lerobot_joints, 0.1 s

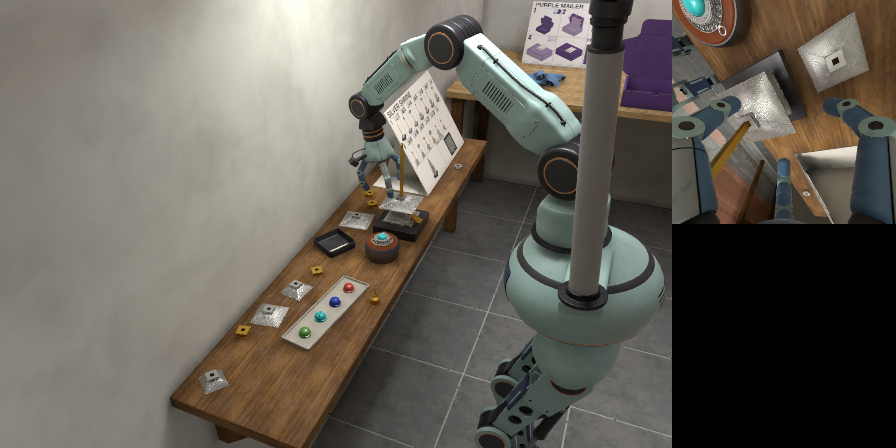R joints 19 47 82 -3 57 36, 497 -200 124, -20 -1 -98, 58 -81 -11, 103, tips 0 -62 147, 50 28 147, -51 30 146. Torso joints 309. Base. Camera -73 1186 961, 40 -74 -54, -90 -44 -5
{"j1.pos": 19.4, "j2.pos": 46.6, "j3.pos": 81.9, "j4.pos": -3.4, "j5.pos": 57.4, "j6.pos": 36.4, "grip.pos": 72, "thumb_x.pos": 0.0, "thumb_y.pos": -61.6, "thumb_z.pos": 146.8, "index_x.pos": 49.6, "index_y.pos": 28.2, "index_z.pos": 146.7, "middle_x.pos": -51.2, "middle_y.pos": 29.5, "middle_z.pos": 146.3, "t1.pos": 308.7, "forward.pos": 0.0, "left.pos": 0.0, "turn_left.pos": 0.0}

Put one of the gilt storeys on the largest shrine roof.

{"j1.pos": 21.8, "j2.pos": 46.5, "j3.pos": 75.2, "j4.pos": -1.6, "j5.pos": 59.9, "j6.pos": 19.7, "grip.pos": 74, "thumb_x.pos": 0.0, "thumb_y.pos": -70.3, "thumb_z.pos": 146.6, "index_x.pos": 39.6, "index_y.pos": 22.2, "index_z.pos": 146.7, "middle_x.pos": -56.4, "middle_y.pos": 32.4, "middle_z.pos": 146.2, "t1.pos": 308.7, "forward.pos": 0.0, "left.pos": 0.0, "turn_left.pos": 0.0}
